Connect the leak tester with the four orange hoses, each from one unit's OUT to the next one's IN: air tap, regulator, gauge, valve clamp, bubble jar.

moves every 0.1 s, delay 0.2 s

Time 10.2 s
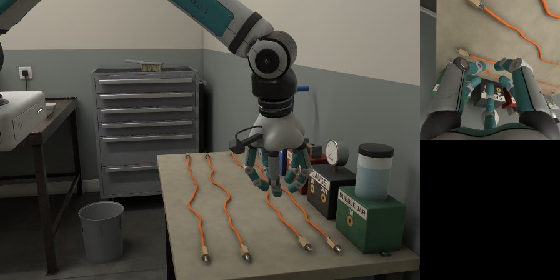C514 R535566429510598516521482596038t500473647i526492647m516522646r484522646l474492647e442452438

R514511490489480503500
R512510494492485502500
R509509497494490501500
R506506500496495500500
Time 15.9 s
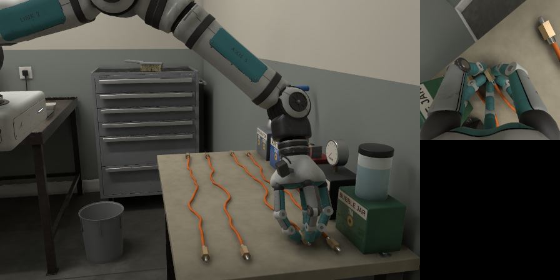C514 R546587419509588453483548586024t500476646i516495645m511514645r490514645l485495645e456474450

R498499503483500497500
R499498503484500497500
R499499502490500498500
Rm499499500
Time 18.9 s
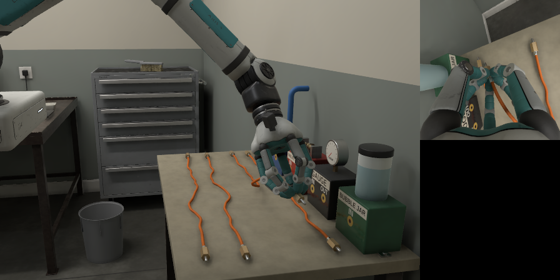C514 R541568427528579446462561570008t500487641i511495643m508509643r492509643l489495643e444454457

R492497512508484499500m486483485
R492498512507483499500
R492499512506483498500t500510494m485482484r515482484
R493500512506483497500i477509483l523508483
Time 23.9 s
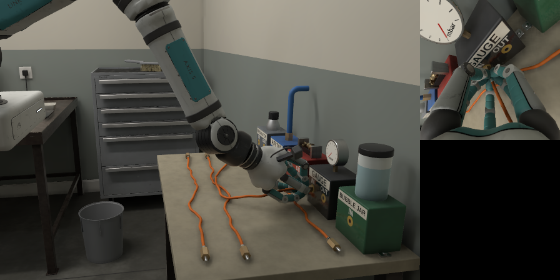C514 R554581463579555528440580510007t500490641i511496644m509509645r493510644l489497645e449461449

R519494502
R501501500500500500500
hold
Ri475508481
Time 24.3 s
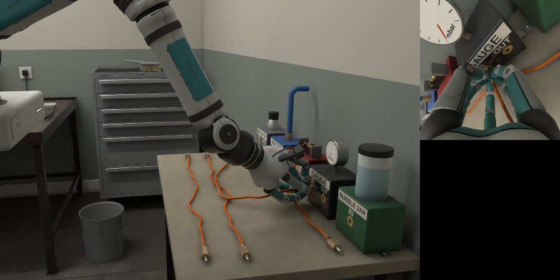C514 R554581463578556528440579510008t500491641i511497644m508510645r493511645l489498644e449462449

hold
hold
hold
R502500500
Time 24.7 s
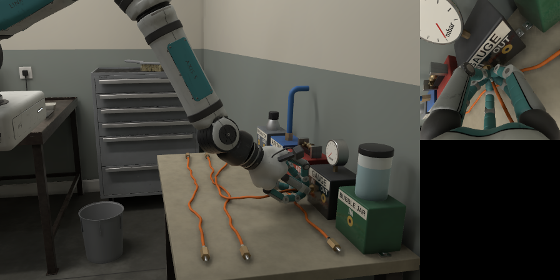C514 R554581463578556528440579510007t500490641i511496645m509509645r492509645l489497645e449461449

R501499500t500504497i483506487m487486487r511485487l517505487
R500499499t500493502i499501497m498500497r501499497l501500497
R499498499t500485505i513496501m506511501r493511501l487496501
R498497499t500484505i515496502m508513502r492513502l485495502
R495495498t500488504i515496503m508514503r491513503l485495503
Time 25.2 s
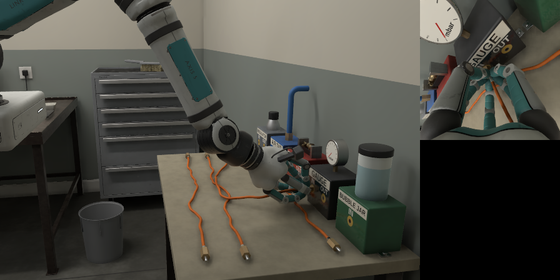C514 R554581463578556528440579510011t500486642i512495644m509510644r492510644l488496644e449461449

R489491496t500496502i507498502m504506502r496506502l493498502
R483486494500501501500
R481479492501506505500t500501500m499499500r501499500
R483476490501511510500i499500500l501500500
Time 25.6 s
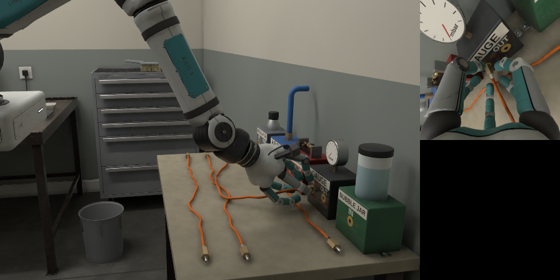C514 R551579461578556528440579510040t500472647i526491647m517523647r483523647l474491647e448459448

R488478490502517514500
R492482490503522517500
R496485490504525517500
R499487489504526517500
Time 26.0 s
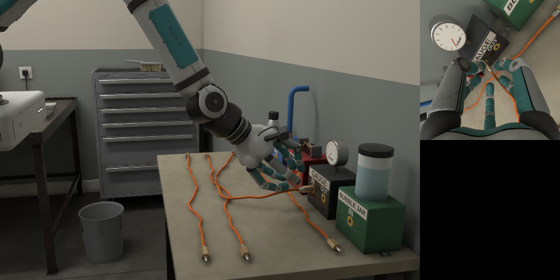C514 R545570457572568514431568525038t500473647i526491647m516522647r484522647l474492647e440447450

R501489488505526516500
R502490488506526515500
R503492487506527514500
R503493488506527514500
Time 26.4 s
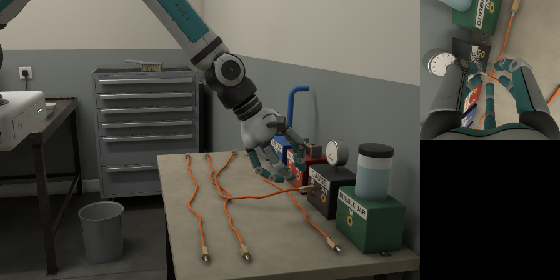C514 R544566451555583495433549556038t500473647i526491647m516522647r484522647l474492647e436443454

R503494488506526514500
R503495487507526513500
R503495486508527513500
R503496485508527513500
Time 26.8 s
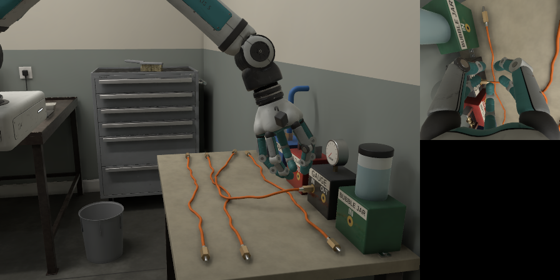C514 R545564446532593485452530583038t500473647i526491647m516522647r484522647l474492647e440447455

R504497484508526513500
R504498484508526512500
R504500484508524511500
R504502485507520509500
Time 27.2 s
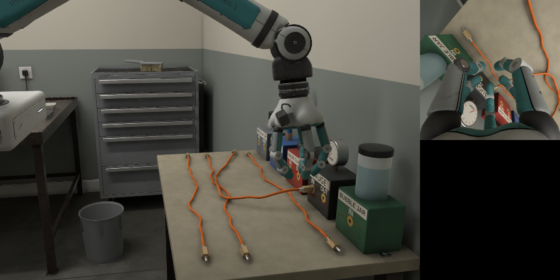C514 R547562440508599489485512598038t500473647i526491647m516522647r484522647l474492647e447458451

R503504487505515507500
R501506491504510505500
R500505495
R500502498
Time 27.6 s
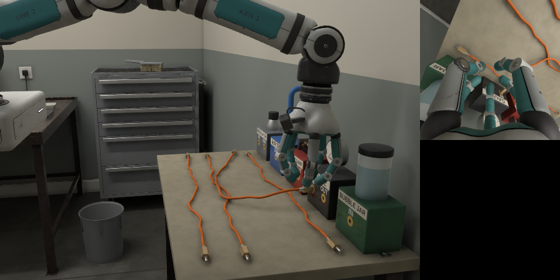C514 R549564434493600497512504599038t500473647i526491647m516522647r484522647l474492647e455473446

R499500500500500500500
hold
hold
hold
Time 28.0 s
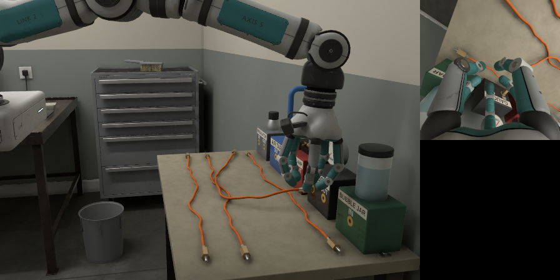C514 R549565433491600499514502599038t500473647i526491647m516522647r484522647l474492647e456477445

R498502498t500497500i503499500m502502500r498502500l497499500
R497505495t500493500i506498500m504505500r496505500l494498500
R496507493t500490500i509497500m506508500r494508500l491497500
R496507492t500489500i511497500m507509500r493509500l490497500
R496508492499500501500t500489500i511497500m507510500r493510500l489496500
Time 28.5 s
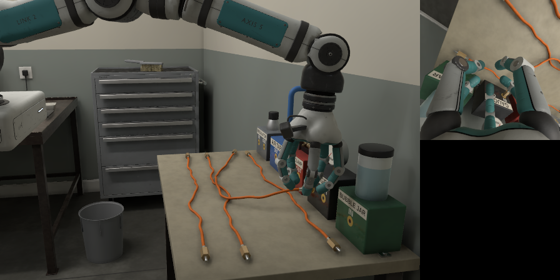C514 R548567432491600499514502599045t500469647i529490647m518525647r482524646l471490647e456477444

R496509492t500489500i511497500m507510500r493510500l489496500
R497510492t500489500i511496500m507510500r493510500l488496500
R497509492t500489500i511496500m507509500r493510500l488496500
R498509493500500500500t500489500i512496500m507509500r493509500l489497500
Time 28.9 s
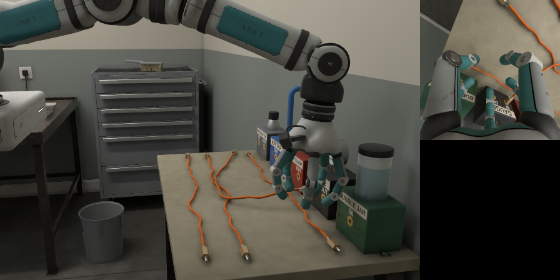C514 R547571429490599498514503599074t500455647i542486647m526536647r474536647l458486647e456479443

R498510494t500489500i512496500m507509500r493509500l489497500
R499511494t500489500i512496500m507510500r493510500l489497500
R500511495t500489500i511497500m507510500r493510500l488496500
R501511497t500491500i509497500m506508500r494508500l490497500
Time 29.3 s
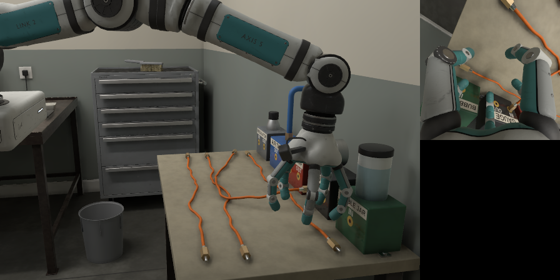C514 R547576426490599498514503599101t500441647i556482647m534547647r466547647l445482647e457481441

R502511498
R502514499
R500516500
R499514500
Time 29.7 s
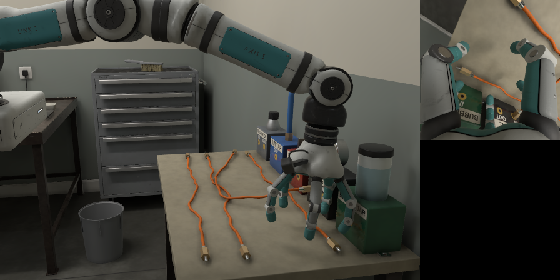C514 R548581424490599498514503599122t500431647i566479647m541556647r459556647l434479647e458486441

R499510500
R498506500
R496503499500499500500
R492500498500497500500
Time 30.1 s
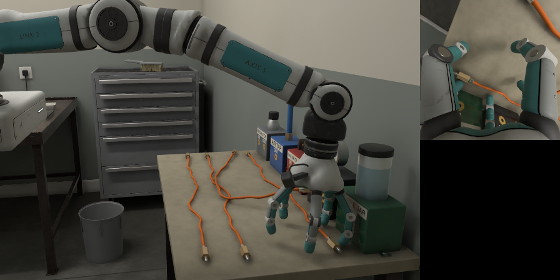C514 R548587424490599498514503599123t500430647i566478647m541556647r459556647l434479647e459491440

R487500496500494500500
R484500495500492501500
R483500494500492501500r501500500l502499500
R483500494500492501500
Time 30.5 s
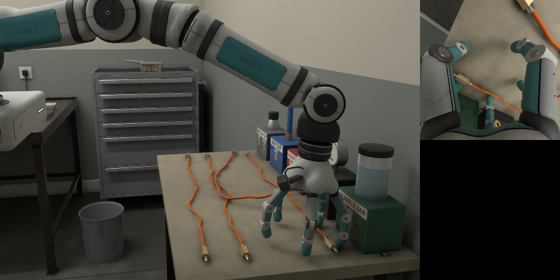C514 R545588423491600497508503600124t500430647i566478647m541556647r458557647l432479647e458487440

R484500495500493500500l503499500
R490499497500495500500l503500500
R496497499l503500500
R499491500l501501500
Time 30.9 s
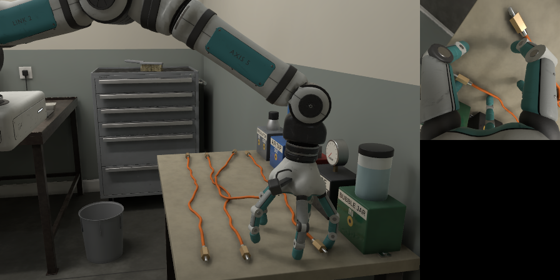C514 R539588420491600496497503600124t500430647i566478647m541556647r458557647l433478647e456478439

R499486500l499500500
R499489500
Rl499500500
hold
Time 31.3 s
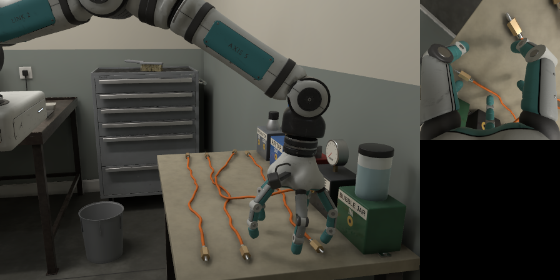C514 R538584420491600496496503600124t500430647i566478647m541556647r459557647l434478647e455476439

hold
R499495500t500501500m499500500r501499500l502501500
R500492500t500505500i496501500m497497500r503496500l505502500
R501490500500498499500t500508500i493502500m495494500r505493500l508503500
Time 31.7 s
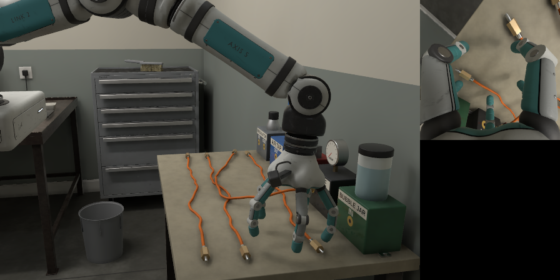C514 R538584420491599496496503600124t500430647i566478647m541556647r459557647l434478647e455475439

R501489501500497499500t500510500i490503500m494492500r506491500l510503500
R502489501500497499500t500508500i490504500m494491500r507491500l511503500
R503491500500496498500t500506500i490504500m494491500r507491500l511504500
R503493500500496498500t500504500i489504500m493491500r507491500l511504500
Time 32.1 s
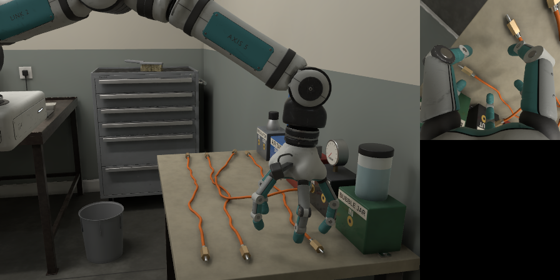C514 R539580420492600496493503600106t500439647i558481647m536550647r464549647l443481647e454473439

R503493500500496498500t500505500i489503500m493490500r507490500l511504500
R503493501500496498500t500507500i489503500m493490500r507490500l511504500
R504494501500496498500t500509500i489504500m493490500r507490500l511504500
R504495501500496498500t500510500i488504500m493490500r507490500l512504500
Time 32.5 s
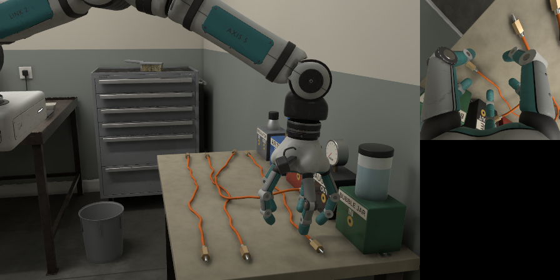C514 R541577420495600496487504599084t500446647i546485647m528539647r472538647l455486647e453472439

R505495500500496498500t500511500i488504500m493490500r507490500l512503500
R505495500501496498500t500511500i488504500m493490500r506491500l511503500
R505495500501496499500t500511500i494502500m496495500r503496500l505501500
R506495500500496499500t500511499i495502499m497496499r503496499l504501499
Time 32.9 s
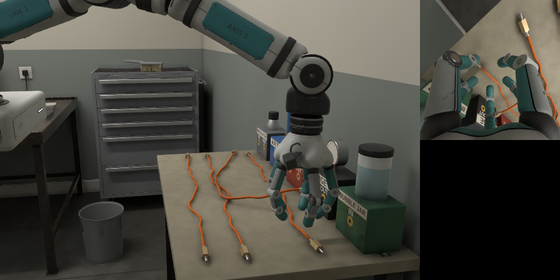C514 R543575421498600496481504598056t500458647i533489647m520527647r481527647l469490647e453471440

R507496501500497498500t500507500r501498500l502501500
R508497501500497498500t500506500r501498500
R507497501t500505498i491503497m495493497r505494497l508503497
R505497501500499499500t500502500i499500500m500499500r501500500l501500500
